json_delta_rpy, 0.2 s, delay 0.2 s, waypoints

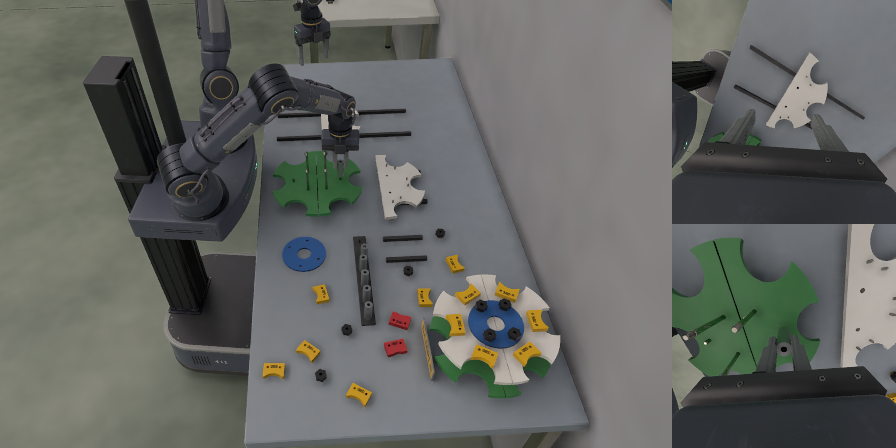R 448 64 940, 0 1 -100, 100 6 0, 19. L 329 426 1092, 0 0 -100, 84 55 0, 81. Base. Camera 550 -1183 2036, -6 67 -74, 100 8 -1

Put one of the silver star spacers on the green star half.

{"right": {"position": {"x": -0.4, "y": -0.8, "z": -1.2}, "rotation": {"roll": -0.1, "pitch": 0.0, "yaw": -0.6}, "grip": 0.08}, "left": {"position": {"x": 0.2, "y": -0.8, "z": 0.0}, "rotation": {"roll": 0.3, "pitch": -0.1, "yaw": -0.4}}, "base": {"forward": 0.7, "left": 0.7, "turn_left": 0.0}}
